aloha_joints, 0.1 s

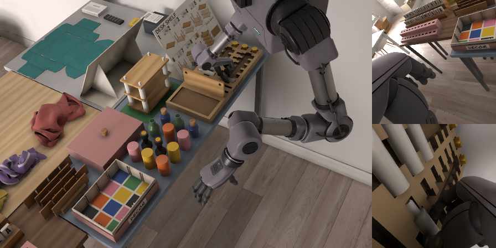R joints -31 20 76 23 -89 128, -31 -413 39, -23 49 -84, -83 -55 -10, 7, tips 14 31 124, 22 63 125, 5 43 71, -11 40 63, -27 38 56. L joints -22 12 136 8 -81 0, 333 301 322, -6 7 -100, -99 13 7, 96, tips 15 12 123, 26 -105 124, 5 -106 125, -16 -106 122, -40 -102 103. Torso joints 725. Base. Camera 564 931 1377, -17 -65 -75, -93 35 -9
[-0.381, 0.214, 2.378, 0.144, -1.406, 0.007, 1.00, 0.015, 0.012, 0.123, 0.026, -0.105, 0.124, 0.005, -0.106, 0.125, -0.016, -0.106, 0.122, -0.040, -0.102, 0.103, -0.544, 0.354, 1.326, 0.404, -1.553, 2.228, 0.07, 0.014, 0.031, 0.124, 0.022, 0.063, 0.125, 0.005, 0.043, 0.071, -0.011, 0.040, 0.063, -0.027, 0.038, 0.056, 0.725, 0.000, 0.000, 0.000]

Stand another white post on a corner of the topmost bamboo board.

[-0.380, 0.214, 2.378, 0.144, -1.406, 0.007, 1.00, 0.015, 0.012, 0.123, 0.026, -0.105, 0.124, 0.005, -0.106, 0.125, -0.016, -0.106, 0.122, -0.040, -0.102, 0.103, -0.569, 0.366, 1.378, 0.417, -1.576, 2.244, 0.00, 0.017, 0.051, 0.117, 0.020, 0.044, 0.117, 0.005, 0.043, 0.069, -0.011, 0.040, 0.061, -0.027, 0.038, 0.054, 0.725, 0.000, 0.000, 0.000]
